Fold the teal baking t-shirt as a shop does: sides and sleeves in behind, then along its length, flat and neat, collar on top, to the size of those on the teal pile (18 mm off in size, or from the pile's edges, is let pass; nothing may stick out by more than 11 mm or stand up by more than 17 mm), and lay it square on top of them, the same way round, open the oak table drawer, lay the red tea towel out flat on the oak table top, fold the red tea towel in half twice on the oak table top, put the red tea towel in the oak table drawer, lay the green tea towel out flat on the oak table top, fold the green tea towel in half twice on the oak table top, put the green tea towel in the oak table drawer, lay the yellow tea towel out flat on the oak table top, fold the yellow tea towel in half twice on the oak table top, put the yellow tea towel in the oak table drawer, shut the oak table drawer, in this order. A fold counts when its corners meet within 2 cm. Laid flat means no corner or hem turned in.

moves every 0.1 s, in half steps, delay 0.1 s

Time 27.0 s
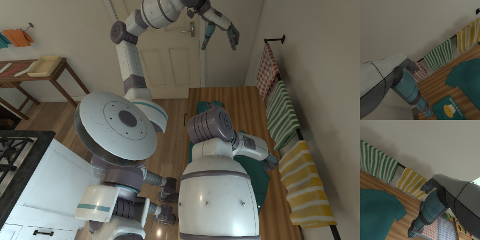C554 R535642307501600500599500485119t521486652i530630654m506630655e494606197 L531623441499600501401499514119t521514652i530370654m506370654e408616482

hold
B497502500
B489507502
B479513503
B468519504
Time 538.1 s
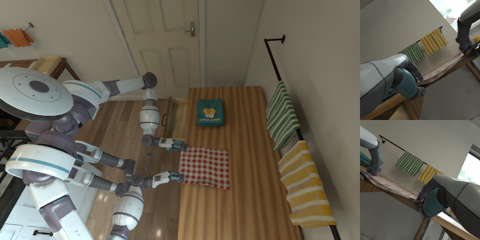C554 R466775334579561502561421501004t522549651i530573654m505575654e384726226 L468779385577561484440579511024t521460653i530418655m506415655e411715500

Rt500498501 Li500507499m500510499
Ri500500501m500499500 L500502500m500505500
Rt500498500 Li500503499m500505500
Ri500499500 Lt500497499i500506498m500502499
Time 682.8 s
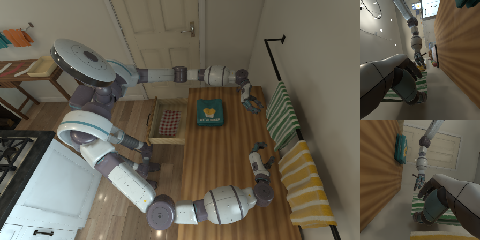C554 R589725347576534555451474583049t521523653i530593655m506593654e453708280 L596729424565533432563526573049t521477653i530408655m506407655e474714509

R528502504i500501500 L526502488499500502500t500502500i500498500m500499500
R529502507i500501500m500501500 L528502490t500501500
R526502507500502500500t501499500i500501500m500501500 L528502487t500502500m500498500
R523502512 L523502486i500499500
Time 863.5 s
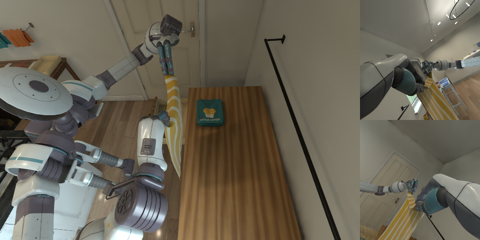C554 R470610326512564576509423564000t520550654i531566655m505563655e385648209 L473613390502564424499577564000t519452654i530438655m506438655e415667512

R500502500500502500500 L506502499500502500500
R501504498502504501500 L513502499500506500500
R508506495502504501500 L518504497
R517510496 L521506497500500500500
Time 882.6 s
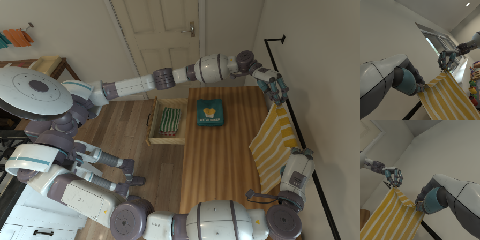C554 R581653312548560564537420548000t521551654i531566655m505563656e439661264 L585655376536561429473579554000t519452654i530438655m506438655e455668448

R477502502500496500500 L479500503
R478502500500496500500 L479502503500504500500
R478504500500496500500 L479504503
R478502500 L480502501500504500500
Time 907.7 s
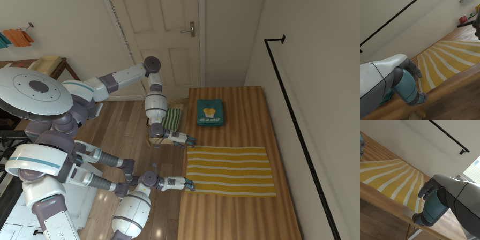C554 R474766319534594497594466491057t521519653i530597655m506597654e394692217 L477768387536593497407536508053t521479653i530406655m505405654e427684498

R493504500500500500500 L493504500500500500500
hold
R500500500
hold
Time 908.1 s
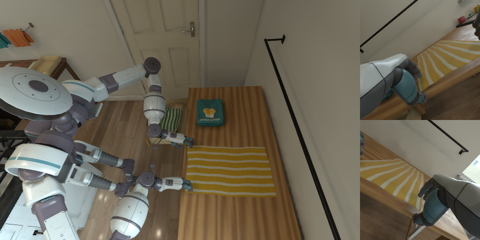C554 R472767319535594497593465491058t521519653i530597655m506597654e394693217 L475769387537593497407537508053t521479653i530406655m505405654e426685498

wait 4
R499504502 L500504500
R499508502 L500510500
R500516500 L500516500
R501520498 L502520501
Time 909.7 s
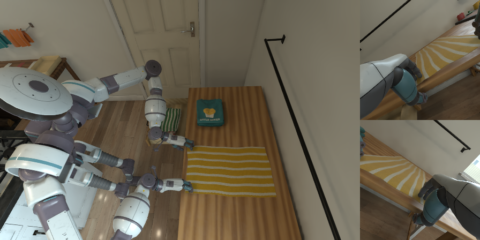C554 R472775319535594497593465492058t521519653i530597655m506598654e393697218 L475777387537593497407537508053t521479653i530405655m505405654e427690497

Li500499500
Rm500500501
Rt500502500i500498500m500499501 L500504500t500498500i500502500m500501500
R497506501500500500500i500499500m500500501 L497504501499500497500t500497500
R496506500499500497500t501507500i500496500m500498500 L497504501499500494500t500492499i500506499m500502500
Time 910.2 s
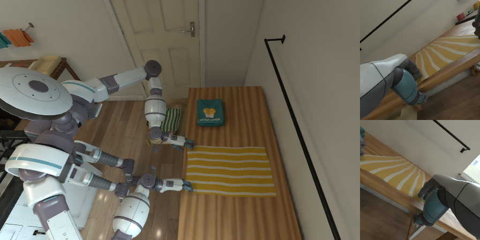C554 R472775319536593497593464492057t521520653i530596655m506598654e393697218 L475777387537593497408537508053t521478653i530405655m505405654e427690497

R493506500500500496500t500502500i500497500m500497500e498502499 L494504501499500494500t501487498i500509498m500505499
R493506500500500496500t500503500i500495500m500495500 L493504500499500494500t501487498i500510498m500505499
R493504500500500496500 L493504500500500493500t501487498i500510499m500506499
R490504501500500493500t500503500i500495500m500495500 L493504500500500493500i500508499m500505499
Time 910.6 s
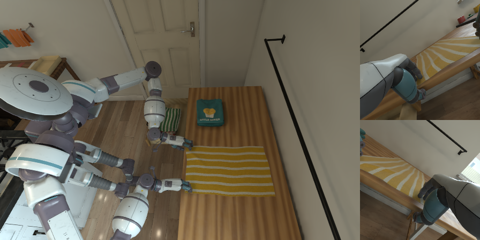C554 R471775319540592496591460492051t521524653i530593655m506597655e393698218 L474777387542591496410542508035t522466652i530412653m505409653e426692497

R490506501500500493500i500496500m500495500 L493504500500500493500t500497500i500505500m500503500
R493506500500500493500t500503500i500495500m500495500 L494504501500500493500t500502501i500502500m500501501
R493506500500500493500t500503500m500495500 L494504501500500493500m500501501
R493504500498500492500t500503500i500495500m500494500 L492506502499500490500t500501500i500502500
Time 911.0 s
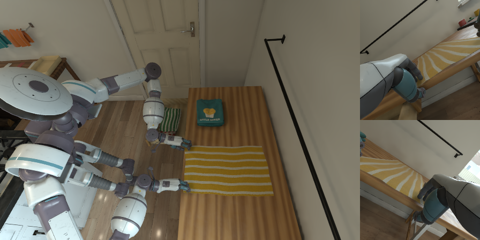C554 R469775319546589496589454492044t522527653i530590655m506593655e392701218 L473777387547588496412547508030t522464652i530415654m506413654e425694497

R493506500499500490500t500503501i500495500 L490504501499500490500t500499500i500503500m500502500e500510496
R493506500499500490500t500503500i500494499m500494499 L493504500499500490500
R491506499498500489500t500504500m500494499 L493504500500500488500m500502500
R491506499499500487500t500505500i500494500m500494500 L492504502499500487500t500498500i500503500m500502500
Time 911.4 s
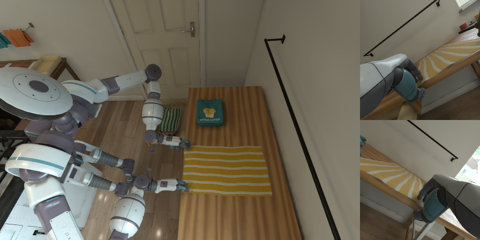C554 R468775319553584495584446493035t522531653i530585655m505587654e390704218 L471778387555584495417555508028t522464652i530417654m506415654e424698496

R490506501500500486500m500495500e497514505 L492504502498500484500t499501501i500500501m500502501
R490506501500500486500t499504500i500495500m500495500 L493504500498500484500t499500501i500503500m500504500
R490506501499500483500t499501499i500497499m500497499 L493504500499500483500t499499501i500504500m500504500
R490506501497500482500t500505499i500494499m500497499 L494504501499500483500t500497500i500505500m500505500
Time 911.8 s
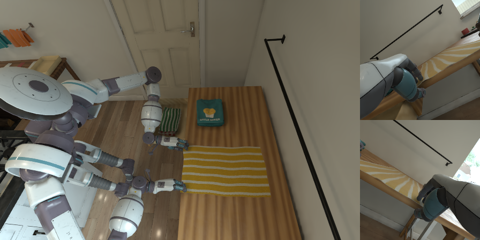C554 R467775319562579495578438493027t522535653i530582655m505583655e389706219 L470778387563578494423563507026t522464653i530418654m506418654e423701495

R490506501499500480500t500501500i500497500 L492504502499500480500t500497500i500504500m500505500e500522488
R492506502498500477500t500503500i500495500m500495500 L490506501497500479500i500502500m500501500
R490508501497502475500t500502501e500528514 L491506499498500477500t500491498i500505498m500502499e485538493
R492506502499502476500t500503500m500496500e502524516 L493506500498500477500t500499500i500503500m500503500e475548498
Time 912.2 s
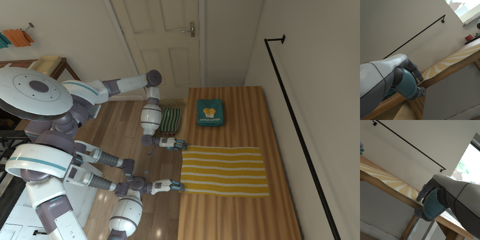C554 R465776319575566493566425494020t522538653i530578655m505578654e388713221 L469778387575566493434575506017t522459653i530422654m506421654e422708493

R494506501498500484500t500503499i500495498m500499499 L494504501500500486500t500497499i500503499m500502499
Rt501509498i500491498m500497499 Lt501493498i499506499m500504499
Rt500499500i500498499m501500500 Lt502485495i499512496m501506497
Rt500504499i500495499m500498500 Lt501486496
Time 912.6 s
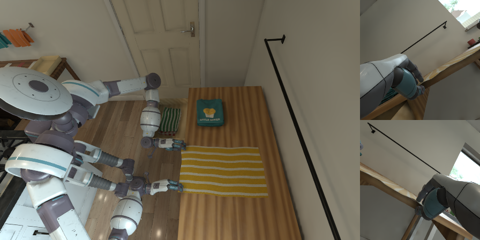C554 R464776320579560493560420495012t522544652i530576655m505576654e388715222 L468778387579561493439579506008t522453651i530425654m506424654e420712493

Rt500509497i499491497m500496499 Lm500504499
Rt501514495i499488496m500495498 Lt500495499
Rt501510497 Lt500497499i500508498
Rt499489504i500502501m500501501 Lt500499500i500506499m500502500
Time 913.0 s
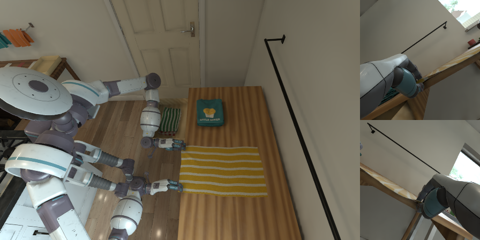C554 R464776320580560493560420495000t523553649i529573654m506574653e388715223 L468778387579561492440579506000t523448650i529427653m506427653e420712493

Rt499485505m500502502 Lt499502501i500504500m500501501
Rt499485504i501503501m500502502 Lt499504502i500502500m500500501
Rt500496501m500501501 Lt499505502
Lm500501500
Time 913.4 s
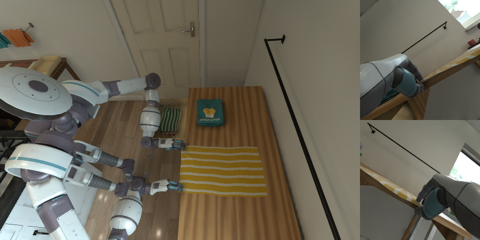C554 R464776320579560493560420495017t521538654i530576655m506576655e388715222 L468778387579561492440579506003t522450651i529427654m506427654e420712493

hold
Rt500502500 Lt500502500
Rm500499500 Li500502500
Ri500499500 Lt500502500i500501500
R501502498501500498500t500504500i500496500m500495500 L502504501498498499500t500498500i500504499m500502500
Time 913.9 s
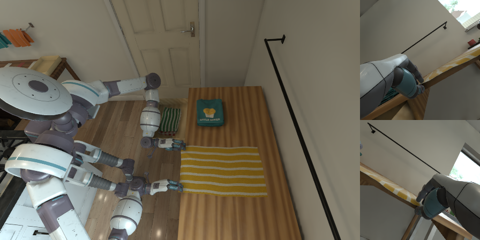C554 R464776320579560493560420495015t522541654i530576655m506577655e388715222 L468778387579561492440579506007t521454652i529427655m506427654e420712493

R498500499500500496500t500505499i499497499m500497499 L499502502499498494500t501492498i500508498m500504499
R497498501500500493500t501512496i499492497m500494497 L496500502500500493500t502485495i500512496m500506498
R497498501498500492500t501518494i499488496m500492497 L496498502500500493500t502486495i500511496m501506498e487514506
R496498500499500494500t501517494i500489496m500493497 L496498502i500511496e483516508
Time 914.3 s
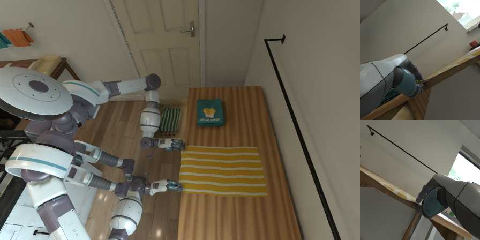C554 R464775320582556493556417495000t522551651i529570653m506572653e387716223 L467777387582557492444582505000t522449651i530429654m506432653e419714493

R496496500t501512496 L496498502t501489496
R496496500 L497496501
L497498501t501489496i499511496
R497496501m501497499 L497496501501500498500m500501499
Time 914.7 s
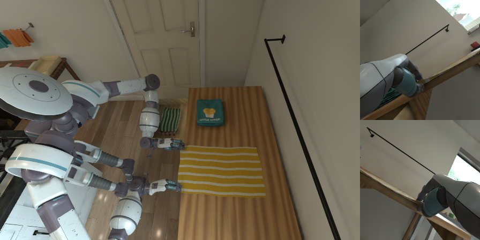C554 R463774320583556493556417495000t522553651i530570653m505570653e387716223 L467776388582556493444583505000t522448651i530430654m507433652e417715494

R497492501 L496492500
R498492499 L497492501t501489496
hold
Ri499491497
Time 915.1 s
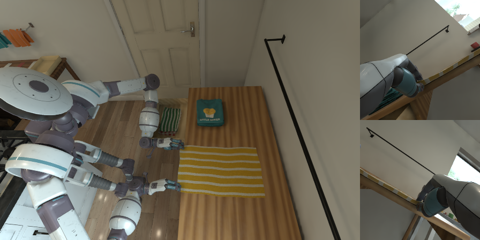C554 R462773320583556493556417495000t522553651i529570653m506567652e386716222 L466775388583556493445583505000t522448651i529430654m507433652e417714495

hold
hold
Rt501511496i500491497m500499500
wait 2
R500496500501500503500 L500496500500500504500
R500492500502500508500 L500492500501502510500
R500484500502500516500 L501484498502500516500
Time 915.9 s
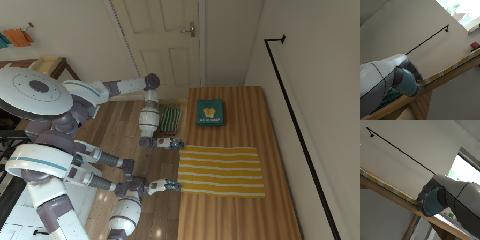C554 R463772320581558493558419495000t522553651i530570653m506567652e386715221 L466774388581559493442581505000t522448651i529430654m507433652e417713496

R502480501501500520500m500499500e504470486 L500480500501500520500e505470515
R502476501500500522500i500490497e507464485 L502476501500500522500e505464515
R500476500502500523500 L503476499502500523500e504464517
R503474499502500523500 L503474499502500523500e502466516
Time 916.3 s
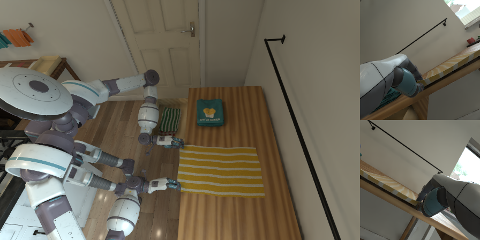C554 R462769320573568493568427494000t522553651i530569654m506567652e387710219 L466770388572569493432573506000t522448651i529430654m506433652e417708498

R503474499502500523500t501512496m500498500 L502474501502500523500e502466516
R503472499502500523500 L503472499502500523500e503466514
R503472499502500523500m500498499 L503470499502500523500e504464512
R503470499502500523500t501512495i499489496 L503470499502500523500e507460512
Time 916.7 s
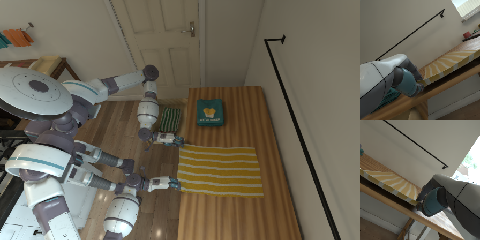C554 R462764320560580495579440493000t522553651i530570654m506566653e387703216 L466765387560580495420560507000t522448651i529430654m507433652e418701501

R503468499500500522500m500498499 L503468499502500523500
R504466500500500522500 L503468499502502523500
R504468500502500523500 L504466500502500523500
R504466500502500523500 L504466500502500523500
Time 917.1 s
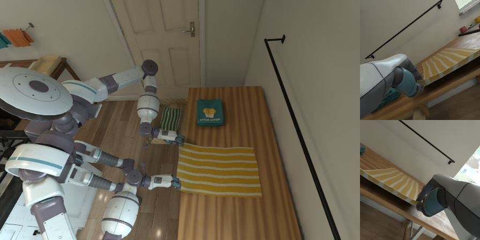C554 R463757320544590496589456492000t522553651i530569654m506566653e389694214 L466758388544590496410544508000t522448651i529430654m507433652e419691504

R506464499502500523500e509456494 L504464500503500521500e510456506
R504462498502500523500e510454495 L504462500503500521500e509452504
R506460499502500523500e509456497 L506460499502500523500e509456504
R506460499502500523500e509458497 L506458499502500523500e508456503
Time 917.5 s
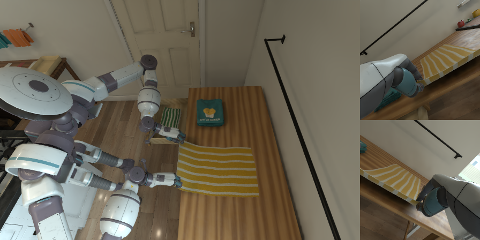C554 R463749320529596497595471491000t522553651i530569654m506566653e391685213 L467750387529596498405529509000t522448651i529430654m507433652e421682505

R506456499502500523500 L506456499502500523500e508456503
R506454499500500522500 L506454499502500523500e507454504
R507452500500500522500 L504452500502500523500e507456497
R510442499502500523500 L507440500502500523500e507452497
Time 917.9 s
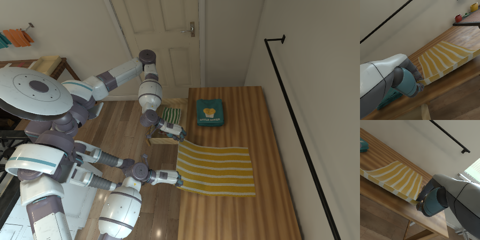C554 R463739320513599499599487491000t522554651i530569654m506566653e393676213 L467741387513599499401513509000t522448651i529430654m507433652e422673505

R508432498502500523500 L507432500502500523500e507450497
R508426498502500523500 L508426498502500523500e508446495
R511428498502500523500 L510426499502500523500
R513434499502500523500 L510434499502500523500
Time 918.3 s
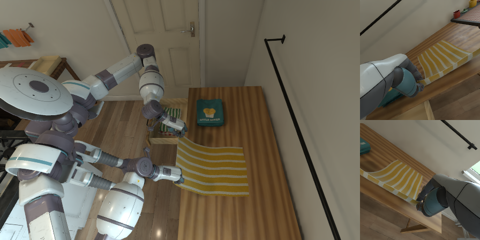C554 R464726320498600500600502491000t522554651i530569654m506566653e395669214 L468728387498600500400498509000t522448651i529430654m507433652e424664504

R514446500500500522500 L513448499502500523500
R520464499501500517500 L520464499501500517500
R528482497500500512500e515482510 L527480498500500512500
R541492495 L540490497501500506500
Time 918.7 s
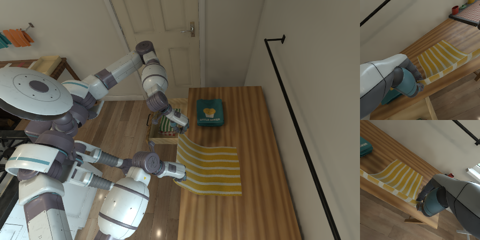C554 R467716319484599502598516491000t522554651i530569654m506566653e399662216 L471718387484599501402484509000t522448651i529430654m507433652e425658502

R550496496 L548494495e515494484
R544500495 L545500496e513492484
R533500497500500500500 L533500497e507498493
R517498499 L517498499
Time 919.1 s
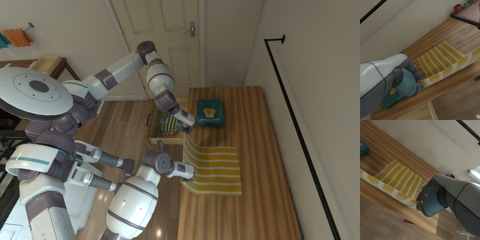C554 R477715318483598501598517491000t522554651i530569654m506566653e402661219 L481717386482598502402482509000t522448651i529430654m507433652e428656499

hold
hold
hold
hold
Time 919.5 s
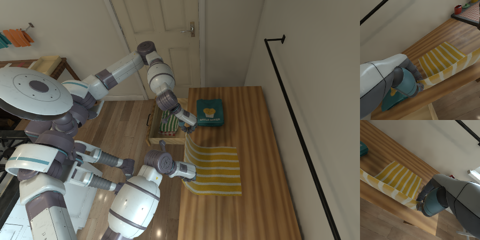C554 R478715318483598501598517491000t522554651i530569654m506566653e403661219 L482717386483598501402483509000t522448651i529430654m507433652e429656498

hold
hold
hold
hold
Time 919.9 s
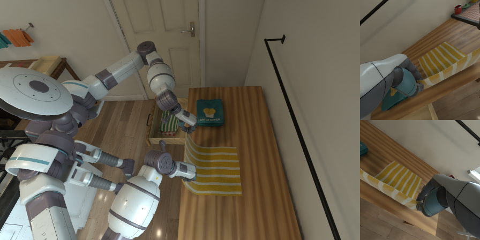C554 R478715318483599501598517491000t522554651i530569654m506566653e403661219 L482717386483598501402483509000t522448651i529430654m507433652e429656498

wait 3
R516500498501500503500 L516502498501500503500
R533502497 L533504497500500504500
R553510496501500506500 L551510495500500507500
R565516495502500508500e528502523 L564514493500500507500e523504472
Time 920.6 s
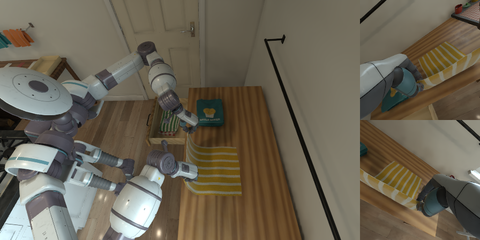C554 R481715318482598501598518491000t522554651i530569654m506566653e405661220 L485717386481598502402481509000t522448651i529430654m507433652e430657497

R568518494502500508500e530500527 L568518491500500507500e526500467
R565518495500500507500 L564520493500500507500m500501500
R560524496501500506500 L558524495501500506500
R557530496501500503500 L557528496502500504500
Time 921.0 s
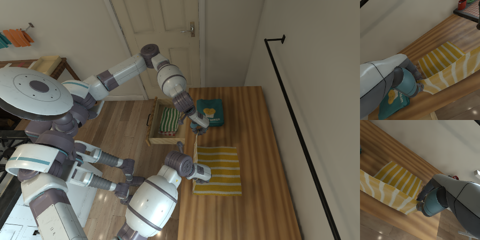C554 R495719317475597502596525491000t522554651i530569654m506566653e411662226 L498721384475597502404475509000t522448651i529430654m506433652e436658490

R554536494501500503500 L555536495501500503500
R553542496500500504500e524514525 L554542494500500504500
R550548496500500504500e525514528 L550546496e518516471
R550550496501500503500e523520527 L548550495501500503500
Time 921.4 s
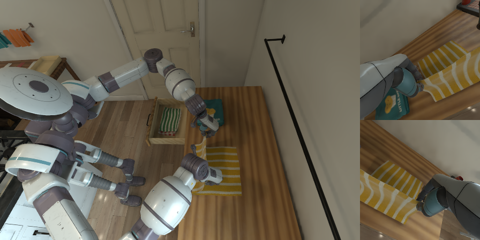C554 R508728316470595503595530492000t522554651i530569654m506566653e419667234 L511730383470595503405470509000t522448651i529430654m506433652e442663481

R550550496501500503500e524524530 L550548496501500503500
R548552495e522524528 L548550495501500503500
R549548498500502500500 L548548495499500502500
R547550497500502500500 L547550497
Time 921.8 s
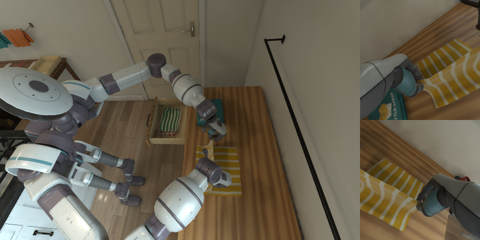C554 R518738315467595503594533492000t522554651i530569654m506566653e424672241 L522741382467594504406467509000t522448651i529430654m506433652e446668473

R547548497500500500500t502512496 L548548495
R548548495 L547548497
R545548496500500500500 L547548494500500500500
R545548496e523520538 L547548494e515520458
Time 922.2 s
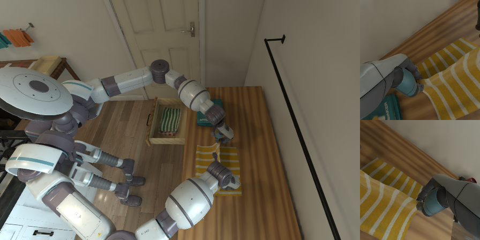C554 R528748314466594504594534492000t522554651i530570654m506566653e428676246 L531750382466594503406466509000t522448651i529430654m506433652e448673467

R547548497e522518540 L547548494e516518456
R545548496 L545546496
R543544497 L543544497
R537536498 L537536498
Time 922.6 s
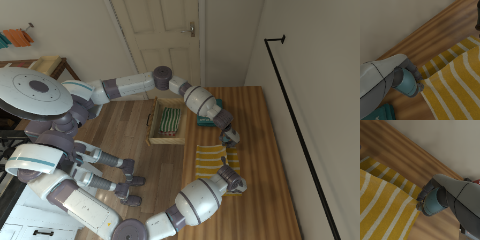C554 R539759313465594504593535492000t522554651i530570654m506566653e434682258 L542762381465594503407465509000t522448651i529430654m506433652e452679455

R527528498 L527528496
R518518497 L518518497
R510508499 L508506498
L502502501
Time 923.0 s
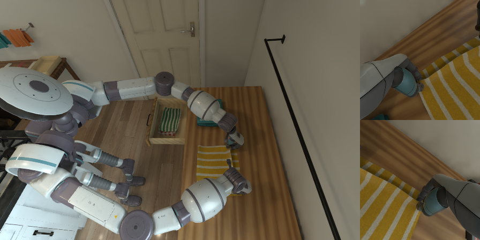C554 R544764313466594504593535492000t522554651i530570654m506566653e436685262 L548767380466594503407466509000t522448651i529430654m506433652e453682451

R500500500
hold
hold
hold
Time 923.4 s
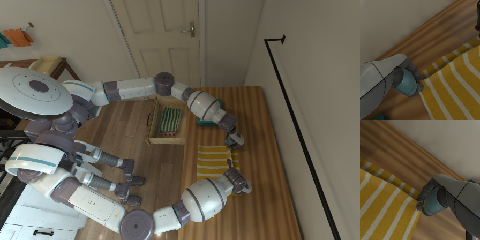C554 R544765313466594503594534492000t522554651i530570654m506566653e436685263 L548767380466594503406466509000t522448651i529430654m506433652e453682450

hold
R504500500 L504500500
R510500499 L510500499
R514502500 L514502497
R517506499 L518506497
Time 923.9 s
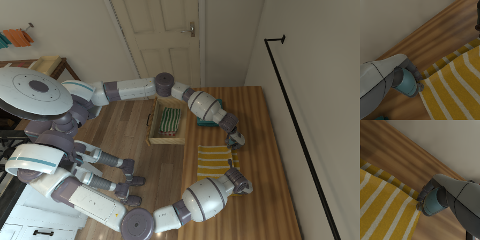C554 R546765313466594504594534492000t522554651i530570654m506566653e437685265 L550767380466594503406466509000t522448651i529430654m506433652e453682449

R517508499 L517508496
R516510498 L514510500
R511512498 L512512500
R507514500 L508512498
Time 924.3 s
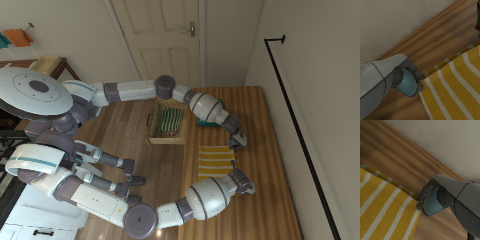C554 R549767312466594504594534492000t522554651i530570654m506566653e438686268 L553769380466594503406466509000t522448651i529430654m506433652e454684445

R506512502 L507510497
R506508499 L504508500
hold
hold
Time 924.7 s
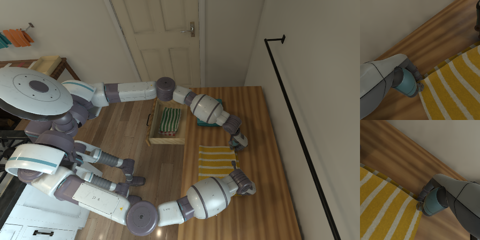C554 R550769312466594504594534492000t522554651i530570654m506566653e439688271 L554771380466594503406466509000t522448651i529430654m506433652e454685443

L500500500
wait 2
R503500499499500497500
R504500500499500494500 L503502499500500496500
R504498500500500493500t501507497i500491497m500499499 L506502499498500492500t501493498i500508498m500500501
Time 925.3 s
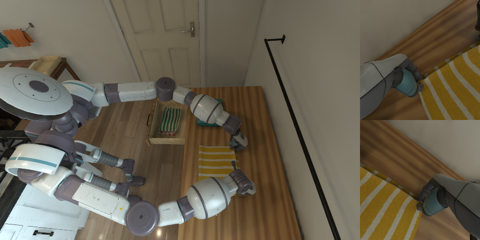C554 R551769312467594503594533492000t522554651i530570654m506566653e439688270 L554771380466594503406466509000t522448651i529430654m506433652e454685443

R504498500501500491500t500498500i500497499m500503501e495492485 L506502499499500490500t500503501i500502500m499496502e497494515
R507500500499500490500t500490502i500502500m500506502 L504502500499498490500t499508502i500498500m499494502
R507500500498500489500 L506502499498498489500t499509502i500498500
R504502500499500487500t500488502i499506501m500507501 L506504499499500487500t500510502i500495501m500495501
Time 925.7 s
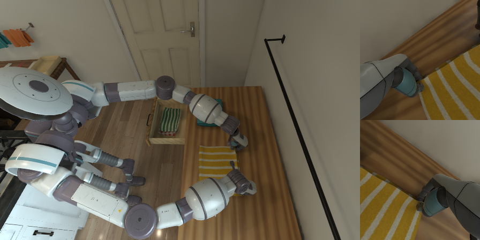C554 R552769312473596503596527491000t521551652i530570654m506569654e438687268 L555772379473596503404473508000t522450652i530430654m506430654e454684445

R504500498500500488500t500495501i500502501m500502500 L504502500499500487500t500504501i500498501m500498501
R504500498499500490500t500495500i500504500m500504500 L503500499499500490500t500504500i500496500m500496500
R503502499499500490500t500499500i500501500m500501500 L503500499499500490500t500500499i500499500m500499500
R502502501500500488500t500496500i500504500m500504500 L503502499499500490500t500503500i500496500m500496500
